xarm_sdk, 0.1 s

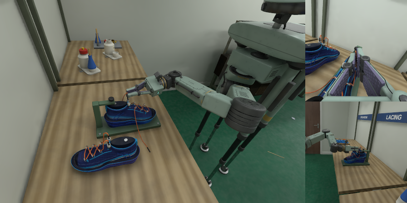R 760 -145 182, 100 3 -8, 5 -96 29, 2. Base. Camera 960 341 577, -43 -64 -64, -87 48 10
arm.set_servo_cartesian([760.2, -145.1, 181.7, 104.7, -72.6, 77.9])
arm.set_gripper_position(13)
base.move(0.0, 0.0, 0.0)

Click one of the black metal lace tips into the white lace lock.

arm.set_servo_cartesian([758.4, -145.1, 177.7, 105.7, -72.5, 76.9])
arm.set_gripper_position(0)
base.move(-0.1, 0.0, 0.0)
